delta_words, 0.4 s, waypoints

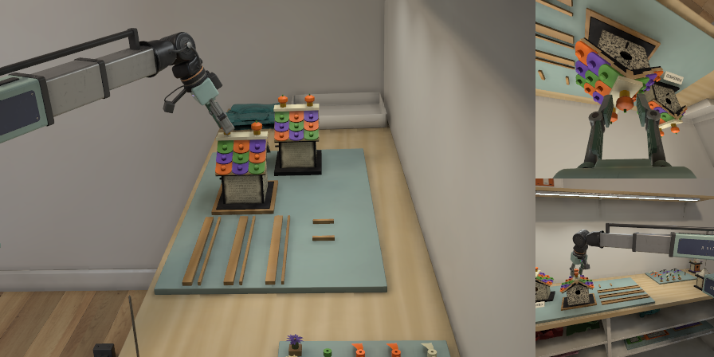R -136 509 1705, 43 89 17, -35 0 94, 38. Base. Camera 730, -2 36 93, 100 5 0

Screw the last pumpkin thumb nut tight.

R right 5 up 2 away 2 tipnear 10 tipleft 26
